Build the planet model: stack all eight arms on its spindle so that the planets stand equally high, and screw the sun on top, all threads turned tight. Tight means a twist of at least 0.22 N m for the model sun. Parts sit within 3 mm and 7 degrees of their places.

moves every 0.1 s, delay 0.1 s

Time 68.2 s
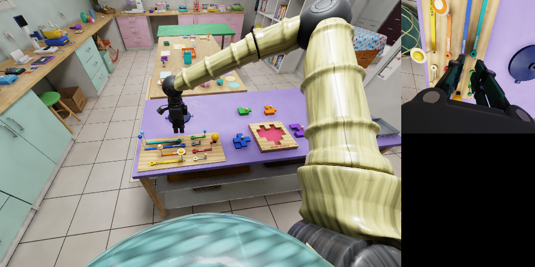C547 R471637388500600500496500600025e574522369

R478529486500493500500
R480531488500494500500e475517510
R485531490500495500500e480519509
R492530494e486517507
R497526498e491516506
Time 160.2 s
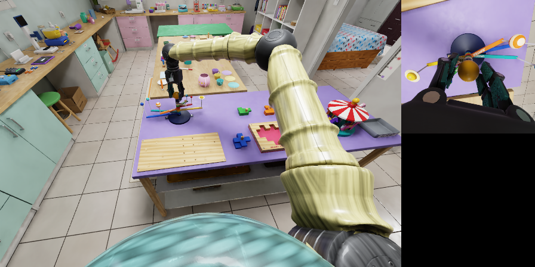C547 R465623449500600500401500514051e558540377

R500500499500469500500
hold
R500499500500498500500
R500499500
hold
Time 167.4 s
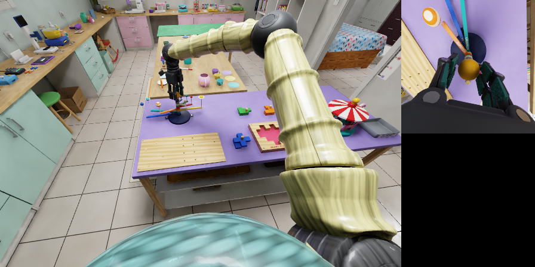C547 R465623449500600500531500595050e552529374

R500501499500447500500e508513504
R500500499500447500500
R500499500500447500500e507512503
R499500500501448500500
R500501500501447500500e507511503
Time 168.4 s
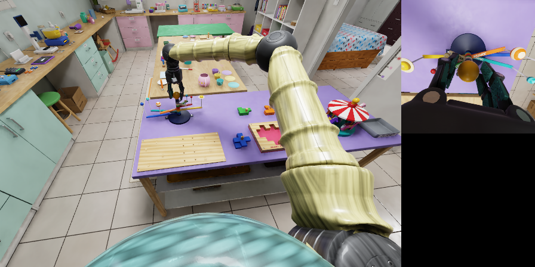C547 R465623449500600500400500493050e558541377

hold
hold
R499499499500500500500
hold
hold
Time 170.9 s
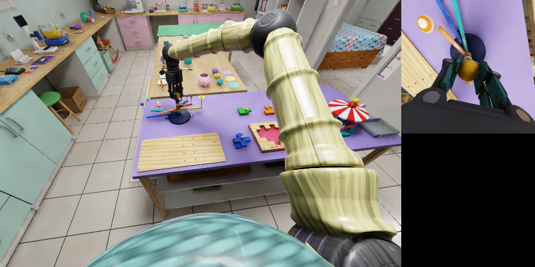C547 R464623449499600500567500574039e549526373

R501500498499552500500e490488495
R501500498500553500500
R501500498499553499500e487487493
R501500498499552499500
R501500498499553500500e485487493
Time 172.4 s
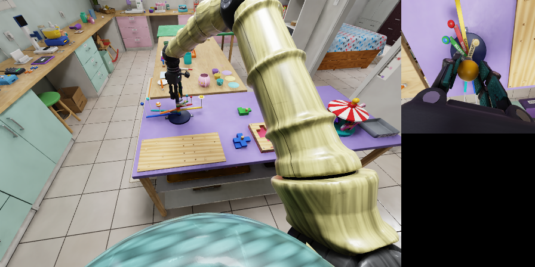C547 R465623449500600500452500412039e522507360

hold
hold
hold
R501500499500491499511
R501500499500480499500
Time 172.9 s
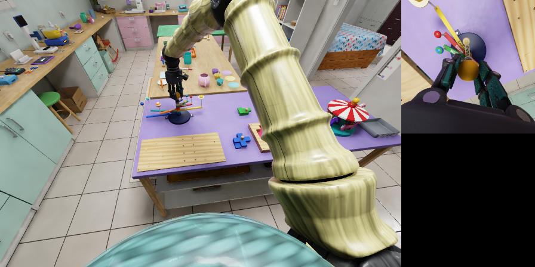C547 R465623449499600500437500422039e520507359

R500500499500465500500
R499500499500453500500
R500500500500448499500e522509510
R500500500500447499500
R500500500499447500500
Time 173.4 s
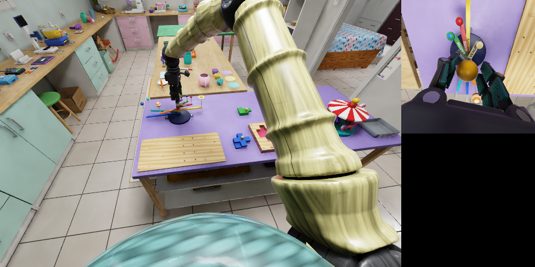C547 R465624449500600500508500400050e530510364

R500499499499447500500e522512510
R500500500500447500500
R500500500500447500500
R499500500500447500500e518514508
R499500499500446500500
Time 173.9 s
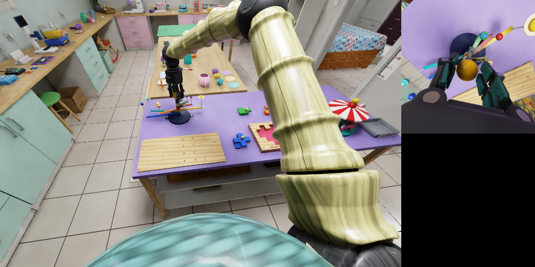C547 R465624449500600500588500452050e539517368

R501500500500447500500
R500500500500447500500e515514507
R499500499500446500500
R499500500500447500500e513514506
R500500500500447500500
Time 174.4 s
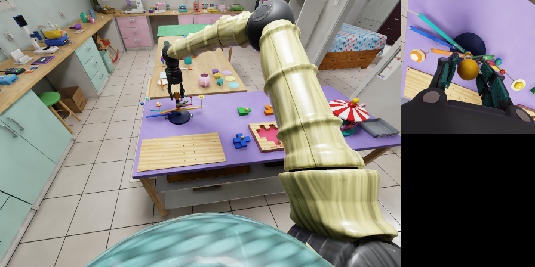C547 R464623449500600500588500548050e547524372

R500500499500447500500e511514506
R500499499500447500500
R500500500500447500500e510514505
R499500500500446500500
R500501499500446500500e508513504
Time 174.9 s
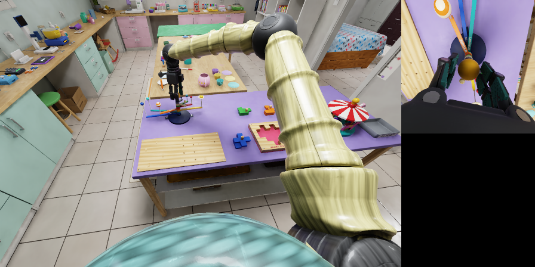C547 R465623449500600500508500600050e552531375

R500500500500447500500
R500499500500447500500e507512503
R499500499501447500500
R500500499501447500500e507510503
R500499500500446500500
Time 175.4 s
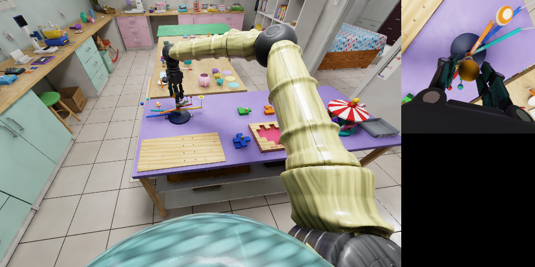C547 R465623448500600500421500562050e556537376

R500500500500447500500e505512503
R499501500500447500500
R499500499500450500500e504510502
R499499499500469500500
R500500499500489500500
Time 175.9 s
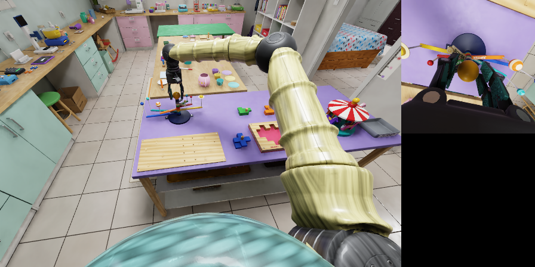C547 R465623449500600500404500473050e558542377

hold
R500499500500500500500
hold
hold
R500500500500509500484
R500500500500520500500
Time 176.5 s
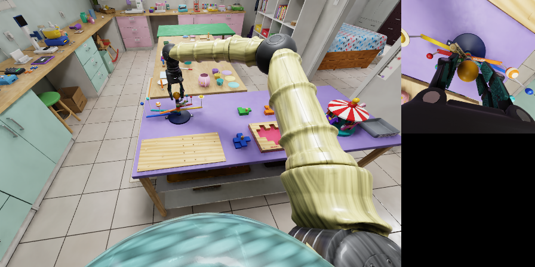C547 R465623449500600500403500474050e558541377

R500500499500534500500e499495499
R500500499500545500500
R500500500500552500500e495490498
R500500500500553500492e495491498
R500500500500552499500
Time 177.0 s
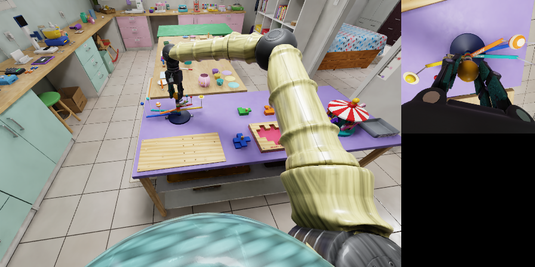C547 R465623449499600500414500551040e556537377

R501500500500553499500e494490497
R501500500500553500500
R501500499500550500500
R502500499500538499500e495492498
R501500499500524499500
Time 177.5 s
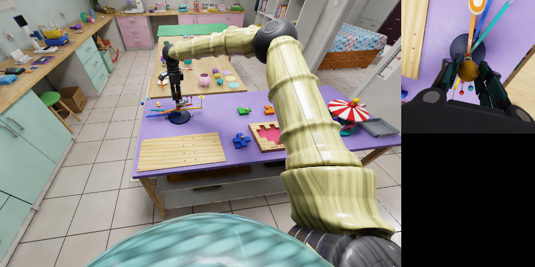C547 R464624449500600501486499599040e553532375

R502500499499519500500
R502500499499518500500
R502500499500517499500
R502500499500519499500
R501500498500531500500e496494498
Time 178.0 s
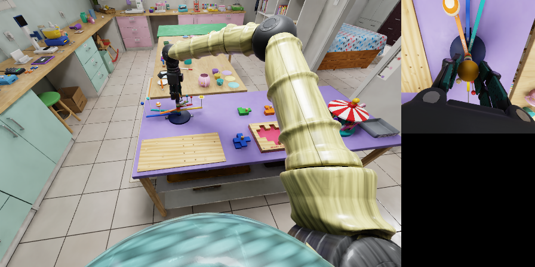C547 R464624449500600500521500598040e551529374

R501500498499545500500
R502500498499551500500e492489496
R501500498499553499500
R501500498499553499504e489488495
R501500498499550500500
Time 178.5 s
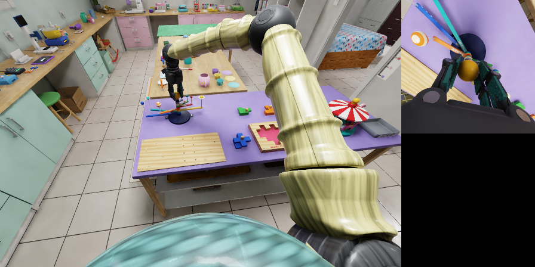C547 R465624449500600500590500544039e547524372

R501500498500541500500
R501500498500530500500
R501500498499524500500e495495497
R501500498499523500500
R501500498499524500500
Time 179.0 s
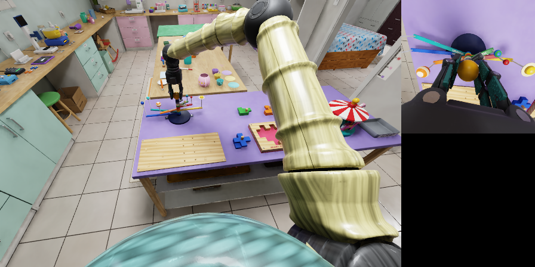C547 R465624449500600500599501486039e542519370

R501500498500524500500e494495498
R501500498500523500500
R501500498499523500500
R501500498499523500500
R500500498500523499500e493495497
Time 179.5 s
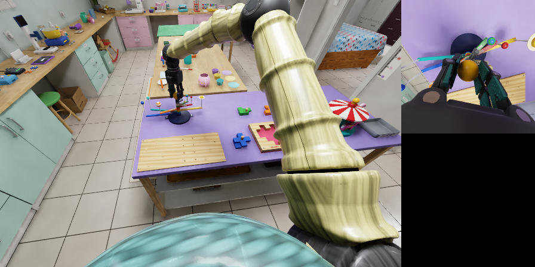C547 R465624449499600500584501446039e539516368

R500499498500523499500
R500499498500523500500
R501499498499524500500
R501499498499522500500
R501499498500517500500
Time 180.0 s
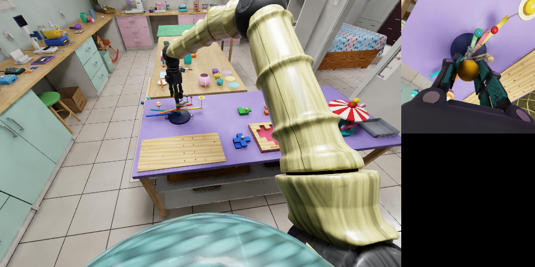C547 R465624449499600500554500416039e535513366

R500499498500511499500
R500499499500497500500
hold
hold
hold
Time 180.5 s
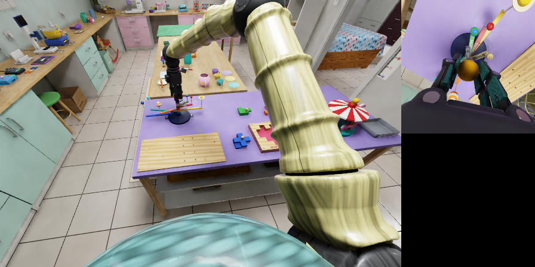C547 R465624449499600500550500413039e534513366

hold
R500499499500508500490
R500499499500518500500
R500499500500524500500e493496497
R500499500500523500500
R500499500500515500500
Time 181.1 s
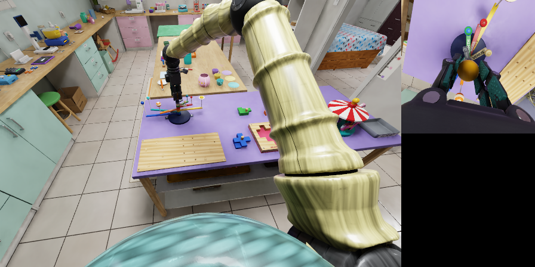C547 R465624449499600500527500404039e531511365

hold
hold
hold
hold
R500499500500502500519
hold
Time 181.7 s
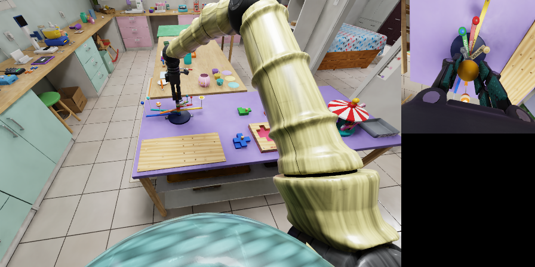C547 R465624449499600500519500402041e530511364

hold
R500500499
R500494499
R500483499
R501469499
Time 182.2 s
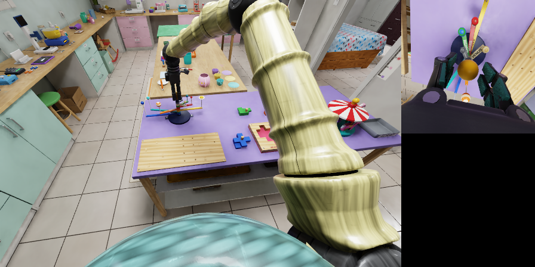C547 R465621449499600500518500402058e531509363

R503458498e507481490
R511456495e515477489
R523461490e524472486
R535470486e531471485
R543482482e536473484
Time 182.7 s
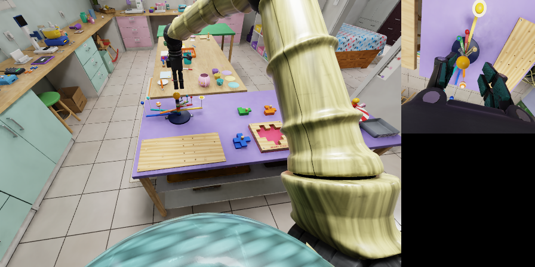C547 R474600445499600501518501402058e541495356

R545490481e538477485
R545493481e537480485
R539493483e532483486
R529495487e523488489
R517497492e514494494
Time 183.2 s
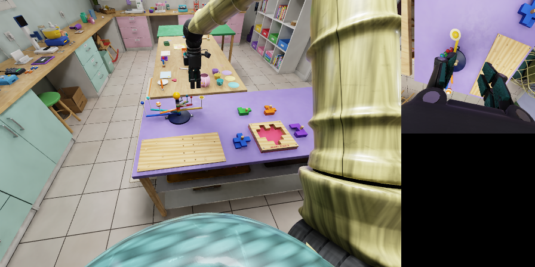C547 R495596436498600501518501402058e559485349

hold
R501500500
R500500500
hold
hold
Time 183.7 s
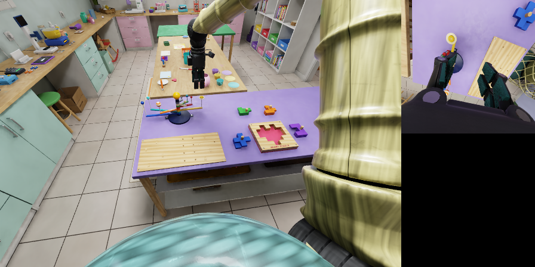C547 R497596435499600500518500402058e560484348

hold
hold
hold
hold
hold
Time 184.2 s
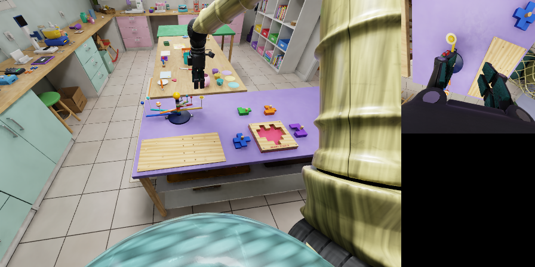C547 R497596435499600500518500402058e560485348

hold
hold
hold
hold
hold
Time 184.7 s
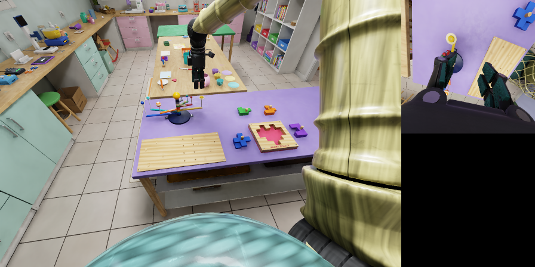C547 R497596435499600500518500402058e560485348

done
